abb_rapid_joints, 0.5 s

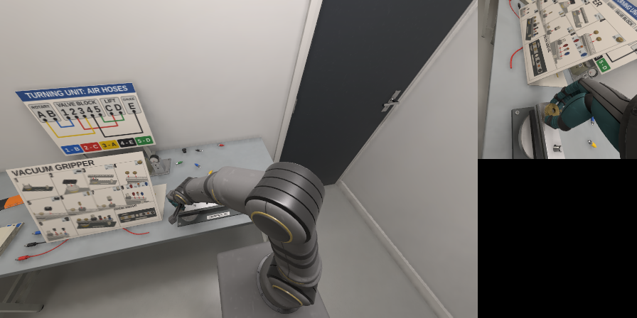R joints -48 10 -4 125 -1 9 4, 361 308 937, -1 0 -100, 74 67 0, 21, tips 11 20 104, 18 54 106, 3 54 105. Torso joints 545. Base. Camera 18 142 1518, 68 -15 -72, -21 -98 0
MoveAbsJ [-47.9,9.7,-3.8,124.5,-1.5,8.8,3.5], vmax, fine, tool0;
g_MoveTo 20.8;
Set_thumb [11.2,20.4,104.2];
Set_index [18.3,53.6,105.9];
Set_middle [3.2,54.0,105.1];
Set_torso [544.6];
Set_base [0.0,0.0,0.0];

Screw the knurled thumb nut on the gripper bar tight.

MoveAbsJ [-90.2,18.6,-37.3,117.2,-38.0,31.3,85.2], vmax, fine, tool0;
g_MoveTo 6.0;
Set_thumb [15.8,30.1,101.7];
Set_index [17.4,43.6,102.3];
Set_middle [4.0,48.7,103.1];
Set_base [-0.1,-0.1,0.0];
